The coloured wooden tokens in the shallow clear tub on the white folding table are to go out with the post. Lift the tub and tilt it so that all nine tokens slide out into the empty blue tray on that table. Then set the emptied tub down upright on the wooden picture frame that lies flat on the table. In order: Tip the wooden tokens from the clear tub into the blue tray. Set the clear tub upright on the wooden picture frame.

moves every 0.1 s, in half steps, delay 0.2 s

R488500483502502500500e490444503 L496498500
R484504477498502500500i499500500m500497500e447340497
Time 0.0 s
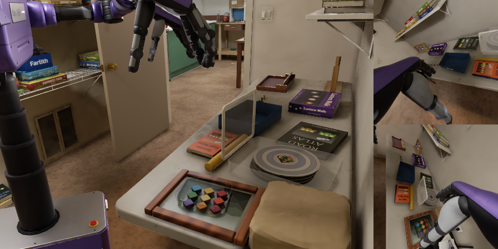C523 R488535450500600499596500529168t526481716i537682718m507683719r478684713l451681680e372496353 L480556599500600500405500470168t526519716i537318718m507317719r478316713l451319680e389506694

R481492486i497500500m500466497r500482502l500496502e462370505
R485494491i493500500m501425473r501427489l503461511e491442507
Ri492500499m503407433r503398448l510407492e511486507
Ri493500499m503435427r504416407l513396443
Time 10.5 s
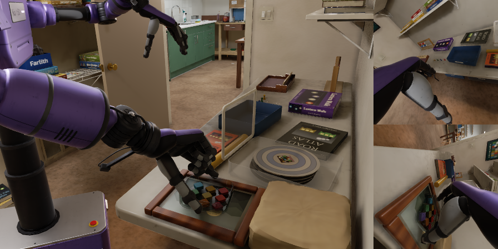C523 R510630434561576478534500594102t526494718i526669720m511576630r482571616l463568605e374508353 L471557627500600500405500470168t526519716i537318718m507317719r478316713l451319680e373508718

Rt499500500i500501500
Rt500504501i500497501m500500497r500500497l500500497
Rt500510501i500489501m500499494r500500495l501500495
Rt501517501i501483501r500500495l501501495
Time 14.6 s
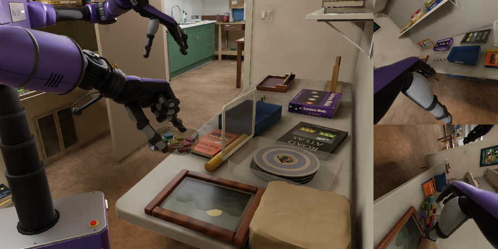C523 R483599472561576477536500593085t526507718i527657720m511579610r483576598l462574589e373504353 L471557627500600500405500470168t526519716i537318718m507317719r478316713l451319680e373508718

R493488599e579646551
R507488596502496500500
R518490593
R526492588504496500500
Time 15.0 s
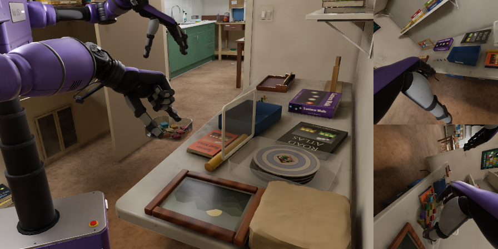C523 R480598490560576477535500593085t526507718i527657720m511579610r483576598l462574589e383524359 L471557627500600500405500470168t526519716i537318718m507317719r478316713l451319680e373508718

R542492589
R554494590
R564496589
R572496582
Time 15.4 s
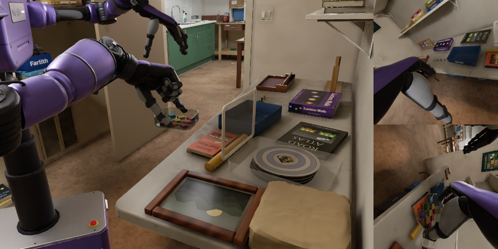C523 R488597510560577478534501594085t526507718i527657720m511579610r483576598l462574589e399546375 L471557627500600500405500470168t526519716i537318718m507317719r478316713l451319680e373508718

R577494575
R581496571
R583496571e552524586
R583498571e548518584
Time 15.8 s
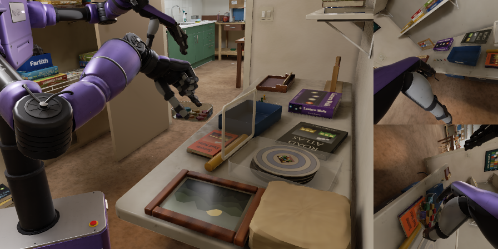C523 R504597527559577477535502594085t526507718i527657720m511579610r483576598l462574589e415559396 L471557627500600500405500470168t526519716i537318718m507317719r478316713l451319680e373508718

R582496569
R584494567508500497500
R582494563512508505500
R578494559515514513500
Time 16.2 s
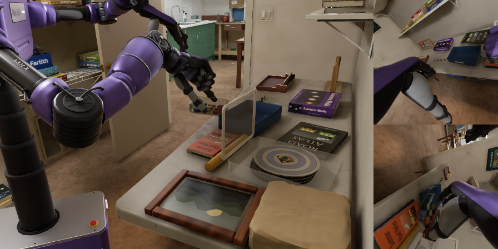C523 R522597543558578476535502594085t526507718i527657720m511579610r483576598l462574589e426562415 L471557627500600500405500470168t526519716i537318718m507317719r478316713l451319680e373508718

R571492550516520517500
R562490541518524517500
R556492537517528515500
R553494533517530511500
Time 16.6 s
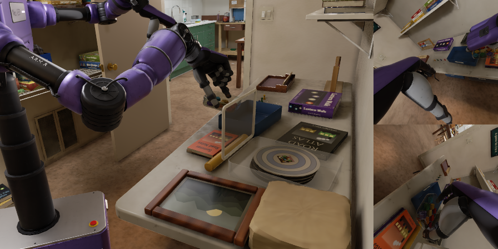C523 R538597557540588475549502587085t526507718i527657720m511579610r483576598l462574589e438560442 L471557628500600500405500470168t526519716i537318718m507317719r478316713l451319680e373508718

R551494532517530509500
R549494528517530507500
R546494524517532507500
R544496520516534505500
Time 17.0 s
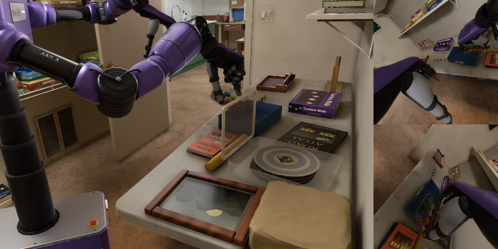C523 R547597564524594477565502576085t526507718i527657720m511579610r483576598l462574589e442558456 L471557628500600500405500470168t526519716i537318718m507317719r478316713l451319680e373508718

R542498520516534503500
R540498519516534501500t501516501
R538496517514534501500e506480564
R538496517514534499500e506478562
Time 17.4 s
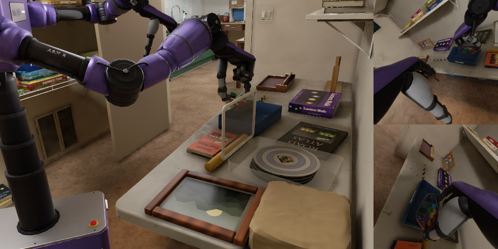C523 R556597572508598484583502555085t526507718i527657720m511579610r483576598l462574589e445554474 L471557627500600500405500470168t526519716i537318718m507317719r478316713l451319680e373508718

R538496517516534499500
R536500517516536499500
R542498518516536497500
R544498522516532495500
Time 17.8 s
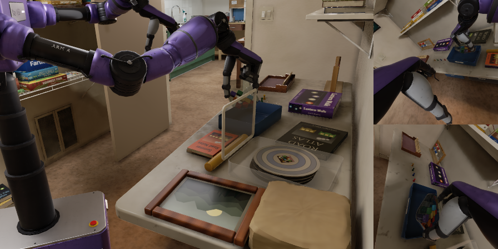C523 R562597577500600493593503536085t527506718i527657720m511579610r483576598l462574589e446550483 L471557627500600500405500470168t526519716i537318718m507317719r478316713l451319680e373508718

R546496526511524493500
R542498524507518493500 L498498498
R525496512
R508496497
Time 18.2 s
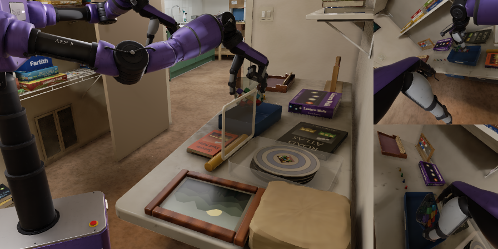C523 R571597584496600503598504517085t527506718i527657720m511579610r483576598l462574589e446543496 L471557627500600500405500470168t526519716i537318718m507317719r478316713l451319680e373508718

hold
hold
R501500494506508497500
R502500496510518499500
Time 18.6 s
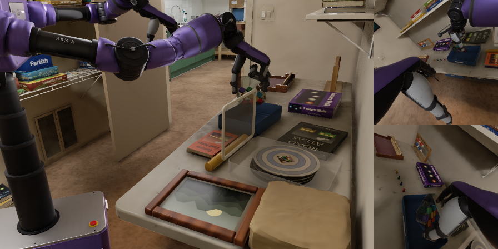C523 R574597585499600503599501514085t526506718i527657720m511579610r483576598l462574589e446541500 L471557627500600500405500470168t526519716i537318718m507317719r478316713l451319680e373508718

R504500496514526501500
R504502498516530501500
R506502501518532498500
R504504504520532496500
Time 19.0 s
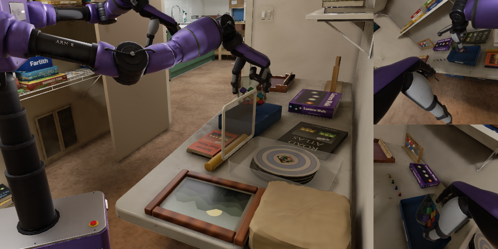C523 R575597585501599512600500499085t526506718i527657720m511579610r483576598l462574589e445544498 L471557627500600500405500470168t526519716i537318718m507317719r478316713l451319680e373508718

R504506504520530496500
R506506501522530494500
R506508503521528492500e494508521
R507510505523526492500e494512519
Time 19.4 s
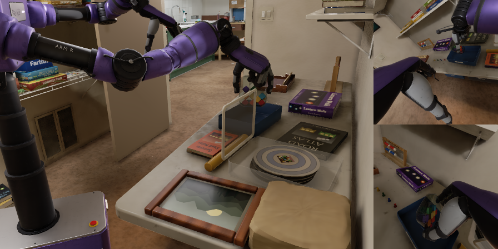C523 R578598587509595529596499472085t526506718i527657720m511579610r483576598l462574589e442552497 L471557627500600500405500470168t526519716i537318718m507317719r478316713l451319680e373508718

R509510505525524490500e490520519
R507510507527522488500e485528517
R505512508527522484500e483534514
R503512508527520484500
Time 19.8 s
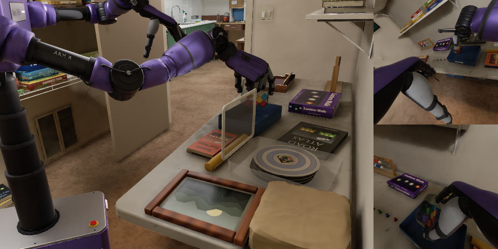C523 R580600589521589541590499456085t526506718i526657720m511579610r483576598l462574589e440558495 L471557627500600500405500470168t526519716i537318718m507317719r478316713l451319680e373508718

R499512506528518481500
R498510504530516479500
R494512499528514479500
R491510495528512479500
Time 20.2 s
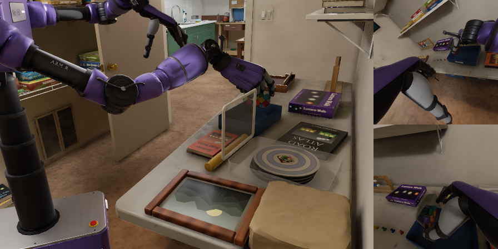C523 R583602592539575554582499443085t526506718i526657720m511579610r483576598l462574589e434570492 L472557627500600500405500470168t526519716i537318718m507317719r478316713l451319680e373508718

R490510495528510477500
R489510493528508477500
R487510489526504478500e468540497
R487510487526502478500e468536497
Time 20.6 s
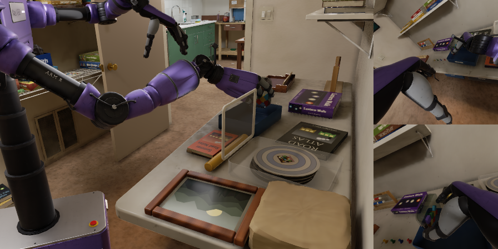C523 R582603591555553565576500435085t526506718i526657720m511579610r483576598l462574589e423587487 L471557627500600500405500470168t526519716i537318718m507317719r478316713l451319680e373508718

R489506485528502477500e466534503
R489498487528502477500e465534513
R487490487528502477500e464530523
R487484489526502478500e465526535
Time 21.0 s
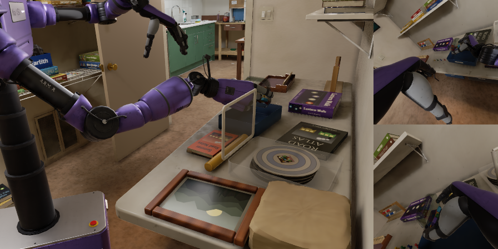C523 R581603589562531572576501435085t526506718i526657720m511579610r483576598l462574589e414596483 L471557627500600500405500470168t526519716i537318718m507317719r478316713l451319680e373508718

R491484489522502480500
R493488493517502486500
R496492496511502491500
R498494496
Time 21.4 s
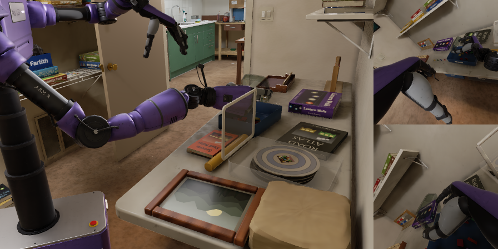C523 R579599588564511576577501436085t526506718i526657720m511579610r483576598l462574589e406603485 L471557627500600500405500470168t526519716i537318718m507317719r478316713l451319680e373508718

hold
hold
hold
hold
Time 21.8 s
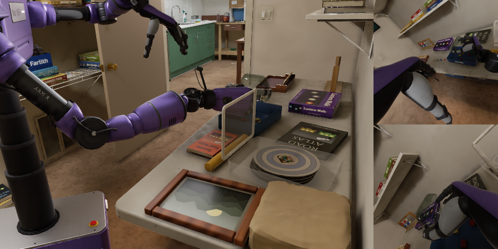C523 R579599588564508576576501436085t526506718i526657720m511579610r483576598l462574589e405603487 L471557627500600500405500470168t526519716i537318718m507317719r478316713l451319680e373508718

R500490496494502505500
R495488494487500511500
R485484485481498516500
R472486474476496520500
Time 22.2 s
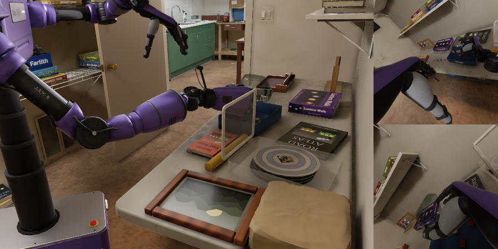C523 R579599587565511575575501434085t526506718i526657720m511579610r483576598l462574589e405603487 L472557627500600500405500470168t526519716i537318718m507317719r478316713l451319680e373508718

R452486460470496523500
R435486450470494525500e531476419
R421490443472492523500e525478415
R418492439474490522500e519480418
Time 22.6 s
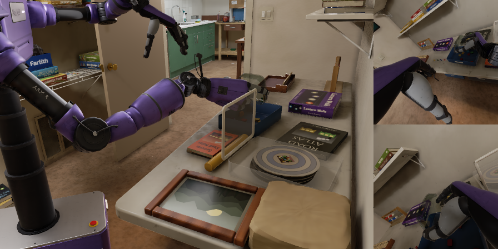C523 R569597578562537569574501433085t526506718i526657720m511579610r483576598l462574589e410600470 L471557627500600500405500470168t526519716i537318718m507317719r478316713l451319680e373508718

R418494437474488522500e515478424
R420492437474486520500e518474426
R420490437474484520500e520468428
R420492435474484522500e520466434
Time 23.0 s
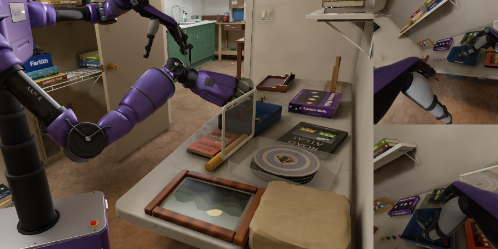C523 R553597565554555563576501435085t526506718i526657720m511579610r483576598l462574589e411599457 L472557627500600500405500470168t526519716i537318718m507317719r478316713l451319680e373508718

R422492435472484523500e521462438
R420494435472482523500e521460440
R420494433472480523500e519458442
R420494433472480523500e519458446
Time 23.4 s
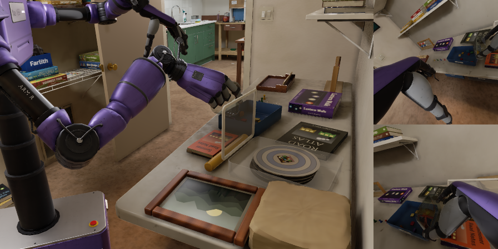C523 R535596551541572555581499441085t526506718i526657720m511579610r483576598l462574589e412595440 L471557627500600500405500470168t526519716i537318718m507317719r478316713l451319680e373508718

R422492435470478521500e519454446
R420494435470474521500
R424494436470472519500
R426494438472472519500
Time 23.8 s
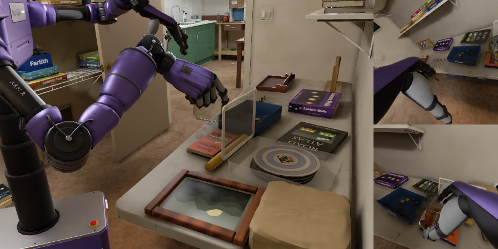C523 R518596536526586544588498452085t526506718i526657720m511579610r483576598l462574589e412587425 L471557627500600500405500470168t526519716i537318718m507317719r478316713l451319680e373508718

R431496442473472516500
R433496446473470514500e508454453
R437496447473468510500e506452451
R443494447475468508500
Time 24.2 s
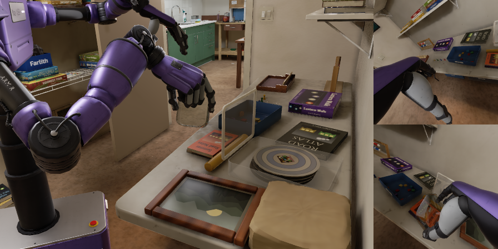C523 R500596521509596527596498472085t526506718i526657720m511579610r483576598l462574589e411576408 L471557627500600500405500470168t526519716i537318718m507317719r478316713l451319680e373508718

R447498448477468508500
R451498448479466508500
R455500448480466506500
R459498447482468504500
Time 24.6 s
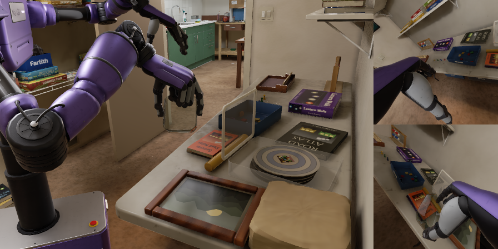C523 R489596510503599513600498493085t526506718i526657720m511579610r483576598l462574589e409569398 L471557627500600500405500470168t526519716i537318718m507317719r478316713l451319680e373508718

R463498447482468502500
R465498447484466501500
R471502446484466499500
R475500444486468497500
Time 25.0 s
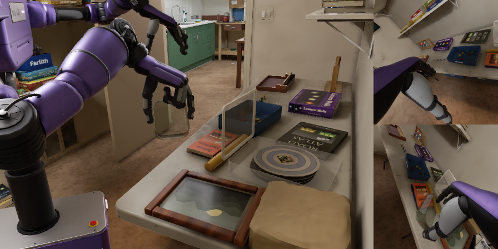C523 R480596497501600497598499522085t526506718i526657720m511579610r483576598l462574589e401555381 L471557627500600500405500470168t526519716i537318718m507317719r478316713l451319680e373508718

R479500442486468495500
R485500439486468495500
R491502439488468495500
R496502438487468493500
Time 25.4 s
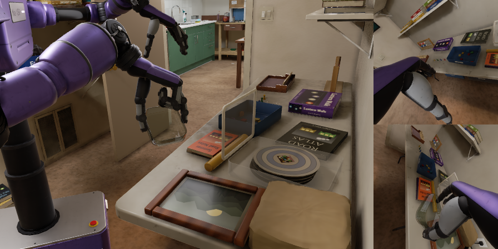C523 R477596485508599486589500546085t526506718i526657720m511579610r483576598l462574589e391540367 L471557627500600500405500470168t526519716i537318718m507317719r478316713l451319680e373508718

R504502435487468491500
R510502435489470489500
R518504432489470487500
R524504432489470487500
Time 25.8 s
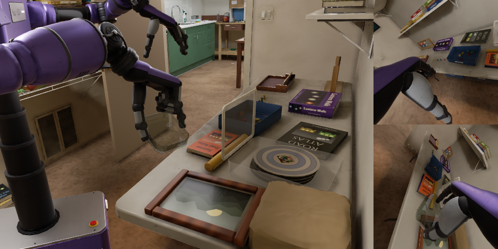C523 R478597473517596478577501564085t526506718i526657720m511579610r483576598l462574589e383525359 L471557627500600500405500470168t526519716i537318718m507317719r478316713l451319680e373508718

R532504431489470485500
R538504432490472483500
R544506428490472481500
R547506423490474477500
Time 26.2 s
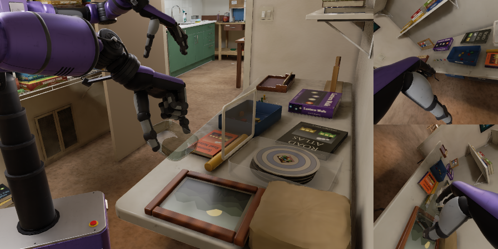C523 R486598460532591475559501580085t526506718i526657720m511579610r483576598l462574589e374502353 L471557627500600500405500470168t526519716i537318718m507317719r478316713l451319680e373508718

R549512419490476477500
R551522417490478477500
R551540421492484481500
R546562428495490484500
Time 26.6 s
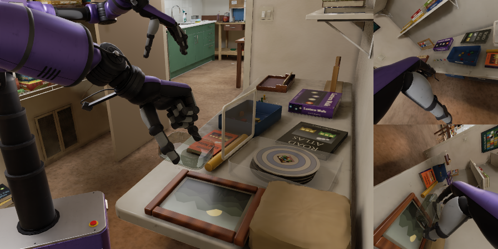C523 R498600444551583476542500591085t526506718i526657720m511579610r483576598l462574589e368485353 L471557627500600500405500470168t526519716i537318718m507317719r478316713l451319680e373508718

R532582449495496490500
R515590469
R503580486
R495564494
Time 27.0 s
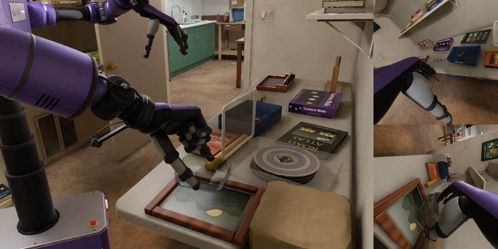C523 R508613432560577479534499594085t527506718i526657720m511579610r483576598l462574589e369490352 L471557627500600500405500470168t526519716i537318718m507317719r478316713l451319680e373508718

R492546499
R490538499
R490528499
R488522499
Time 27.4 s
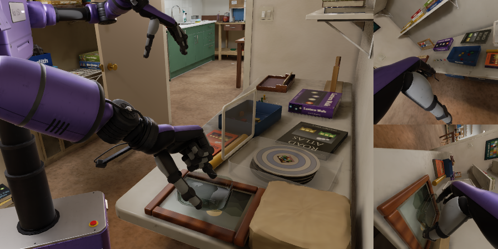C523 R509627430560577478535500594085t527506718i526657720m511579610r483576598l462574589e372503353 L471557627500600500405500470168t526519716i537318718m507317719r478316713l451319680e373508718

R488512499
hold
hold
Rt500514500i501487501
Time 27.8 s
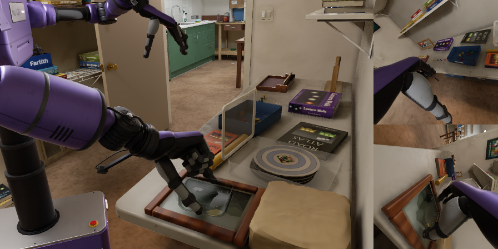C523 R509630430560577477535500594085t527506718i526657720m511579610r483576598l462574589e373505353 L471557627500600500405500470168t526519716i537318718m507317719r478316713l451319680e373508718

Rt500506500i500494500
Rt500499500i500501500l500500501
Rt500498500i500502500l500500501
Rt500497500i500503500l501500500
Rt500497500i500503500l501500500
Rt500494500i500507500m500498507r500496504l501497504
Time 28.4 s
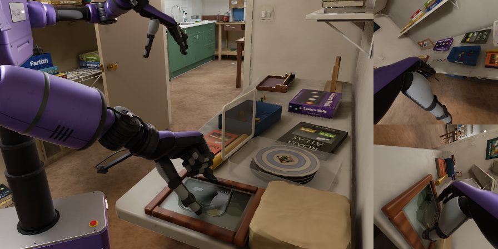C523 R509630430560577477535500594089t526504718i527659720m511579610r483576598l461574589e373505353 L471557627500600500405500470168t526519716i537318718m507317719r478316713l451319680e373508718

Rm500497512r500495507l500498506
Ri500504500m500497513r500497512l501498507
Rt500499500m500500510r500499509l501499504
R490498499t500496500i500503500m500500508r500498506l502497506
R490486499t500488500i500509500r500500504l501497505
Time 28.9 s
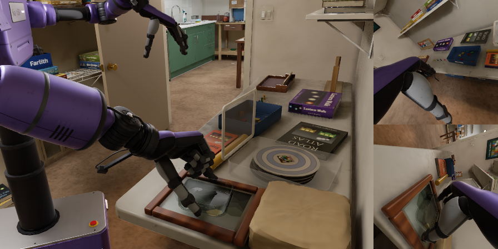C523 R509630430560577477535500594097t526498718i526666720m511576621r483571606l461571595e373505353 L471557627500600500405500470168t526519716i537318718m507317719r478316713l451319680e373508718

R490470499t500489499i500509499r500500504l501498505
R488442499i500507499m500500501l501500503
R484420501t500498500r500500502l501501502
R478404504500500498500
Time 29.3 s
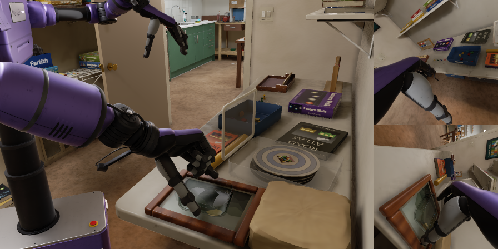C523 R509627430560577477535500594113t526487717i526676719m511576629r483570613l463568602e372503353 L472557627500600500405500470168t526519716i537318718m507317719r478316713l451319680e373508718

R471404509l500500501e488450501
R459410514e484448501
R451416516e486448505
R455432516
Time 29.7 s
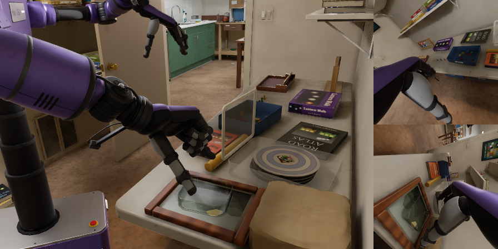C523 R506609431561576478535499594116t526485717i526677719m511576630r483570615l463568604e367488352 L471557627500600500405500470168t526519716i537318718m507317719r478316713l451319680e373508718

R465450513
R476476506
hold
hold
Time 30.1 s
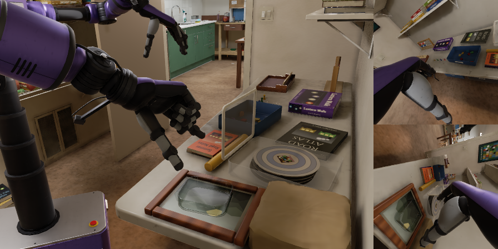C523 R498593435561576478535499594116t526485717i526677719m511576630r483570615l463568604e358475352 L471557627500600500405500470168t526519716i537318718m507317719r478316713l451319680e373508718

hold
hold
hold
hold
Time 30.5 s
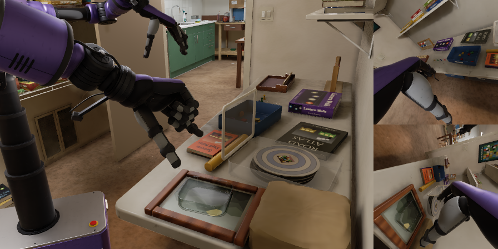C523 R497593435560576477535500594116t526485717i526677719m511576630r483570615l463568604e359474352 L471557627500600500405500470168t526519716i537318718m507317719r478316713l451319680e373508718

hold
hold
hold
hold
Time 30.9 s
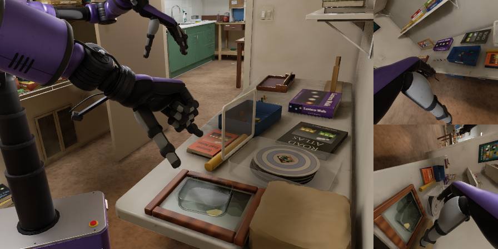C523 R497593435560576477535500594116t526485717i526677719m511576630r483570615l463568604e359474352 L471557627500600500405500470168t526519716i537318718m507317719r478316713l451319680e373508718

hold
hold
hold
hold
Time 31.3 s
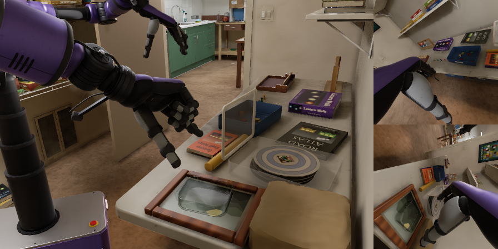C523 R497593435560576477535500594116t526485717i526677719m511576630r483570615l463568604e359474352 L471557627500600500405500470168t526519716i537318718m507317719r478316713l451319680e373508718

done
